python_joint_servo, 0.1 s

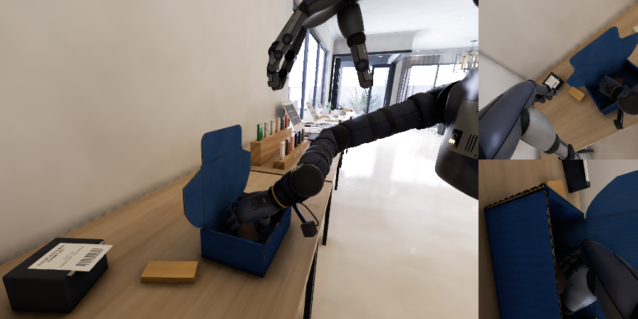R joints 70 -5 -93 72 21 -83 47, 594 92 879, 28 -47 -84, 89 46 4, 44, tips 14 17 124, 20 77 125, 4 76 126, -12 69 122, -28 71 109. L joints 109 64 -63 117 90 -100 46, 446 265 1247, 0 0 -100, -99 12 0, 96, tips 15 12 123, 21 -106 124, 4 -106 125, -13 -107 122, -28 -104 102. Torso joints 702. Base. Camera 456 640 1228, 27 -93 -26, -96 -28 0
right.servo_j([1.217, -0.094, -1.617, 1.260, 0.358, -1.450, 0.826])
right.gripper.move(0.044)
right.move_thumb(0.014, 0.017, 0.124)
right.move_index(0.020, 0.077, 0.125)
right.move_middle(0.004, 0.076, 0.126)
right.move_ring(-0.012, 0.069, 0.122)
right.move_little(-0.028, 0.071, 0.109)
left.servo_j([1.903, 1.114, -1.108, 2.036, 1.578, -1.742, 0.803])
left.gripper.move(0.096)
left.move_thumb(0.015, 0.012, 0.123)
left.move_index(0.021, -0.106, 0.124)
left.move_middle(0.004, -0.106, 0.125)
left.move_ring(-0.013, -0.107, 0.122)
left.move_little(-0.028, -0.104, 0.102)
torso.move(0.702)
base.move(0.000, 0.000, 0.000)

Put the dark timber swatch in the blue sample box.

right.servo_j([1.215, -0.095, -1.618, 1.256, 0.358, -1.446, 0.826])
right.gripper.move(0.032)
right.move_index(0.020, 0.079, 0.125)
right.move_middle(0.004, 0.077, 0.126)
right.move_ring(-0.012, 0.070, 0.122)
right.move_little(-0.028, 0.072, 0.109)
left.servo_j([1.903, 1.114, -1.108, 2.035, 1.577, -1.742, 0.802])
base.move(0.000, 0.000, 0.001)
